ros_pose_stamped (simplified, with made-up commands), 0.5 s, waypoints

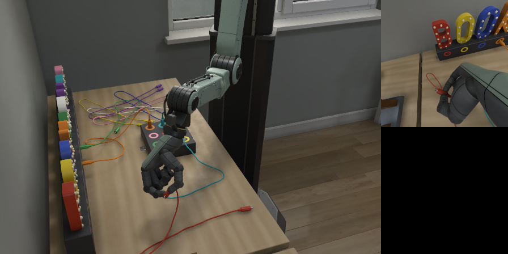R 658 -71 139, 52 48 -71, 14 -86 -48, 0, tips 24 42 128, 25 67 131, 8 54 75, -13 52 67. Base. Camera 1377 190 840, -81 -22 -53, -26 97 -1
pose: {position: {x: 0.6578, y: -0.0706, z: 0.1385}, orientation: {x: -0.923, y: 0.002, z: -0.281, w: 0.262}}
gripper: {position: 0.0000}
thumb: {thumb_x: 0.0237, thumb_y: 0.0417, thumb_z: 0.1276}
index: {index_x: 0.0245, index_y: 0.0675, index_z: 0.1305}
middle: {middle_x: 0.0082, middle_y: 0.0540, middle_z: 0.0754}
ring: {ring_x: -0.0134, ring_y: 0.0521, ring_z: 0.0671}
base: {forward: 0.0000, left: 0.0000, turn_left: 0.000}

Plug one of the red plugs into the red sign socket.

pose: {position: {x: 0.6757, y: -0.1292, z: 0.1342}, orientation: {x: -0.903, y: 0.187, z: -0.291, w: 0.256}}
gripper: {position: 0.0005}
thumb: {thumb_x: 0.0259, thumb_y: 0.0577, thumb_z: 0.1198}
index: {index_x: 0.0280, index_y: 0.0521, index_z: 0.1205}
middle: {middle_x: 0.0082, middle_y: 0.0541, middle_z: 0.0754}
ring: {ring_x: -0.0134, ring_y: 0.0521, ring_z: 0.0672}
